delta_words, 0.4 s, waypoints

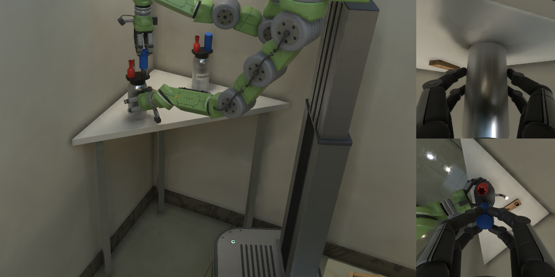R -194 836 1775, 0 100 0, -30 0 95, 5, tips 19 -11 145, 18 10 145, -18 11 145, -18 -13 145. L -215 1057 1765, -49 54 69, -82 0 -58, 67, tips 18 43 146, 18 -40 147, -18 -40 147, -18 43 147. Base. Camera 1942, 3 57 82, 100 -6 0

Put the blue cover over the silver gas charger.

R down 11 close 5t500506498i500491497m500490497r500511495 L right 1 tipaway 0 close 15t500482497i499530493m499530493r500467493 B500500500
